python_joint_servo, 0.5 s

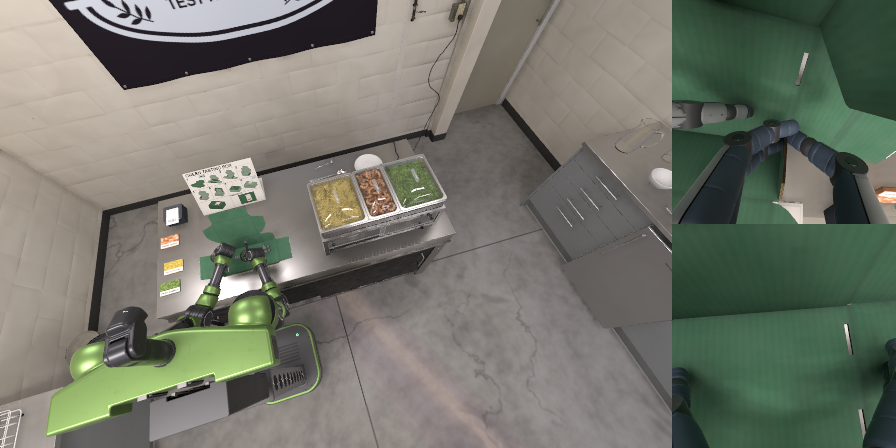R joints -12 9 78 38 -57 79, 610 -71 1, 48 -4 -88, -2 -100 3, 126, tips 0 -103 127, 12 102 129, -12 102 128. L joints -25 22 69 -44 -98 -57, 606 82 43, 30 4 -95, -8 100 2, 0, tips 0 10 142, 12 7 141, -12 -4 144. Torso joints 780. Base. Camera -130 -469 1575, 44 -8 -89, -28 -96 -5
right.servo_j([-0.204, 0.153, 1.354, 0.670, -1.003, 1.385])
right.gripper.move(0.126)
right.move_thumb(0.000, -0.103, 0.127)
right.move_index(0.012, 0.102, 0.129)
right.move_middle(-0.012, 0.102, 0.128)
left.servo_j([-0.438, 0.378, 1.201, -0.764, -1.702, -1.000])
left.gripper.move(0.000)
left.move_thumb(0.000, 0.010, 0.142)
left.move_index(0.012, 0.007, 0.141)
left.move_middle(-0.012, -0.004, 0.144)
torso.move(0.780)
base.move(0.000, 0.000, 0.000)

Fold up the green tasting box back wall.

right.servo_j([-0.209, 0.154, 1.307, 0.659, -0.978, 1.365])
right.move_thumb(0.000, -0.089, 0.136)
right.move_index(0.012, 0.102, 0.128)
right.move_middle(-0.012, 0.085, 0.140)
left.servo_j([-0.261, 0.198, 1.494, -0.557, -1.331, -1.259])
left.move_thumb(0.000, -0.003, 0.137)
left.move_index(0.012, 0.012, 0.138)
left.move_middle(-0.012, 0.017, 0.134)
torso.move(0.779)
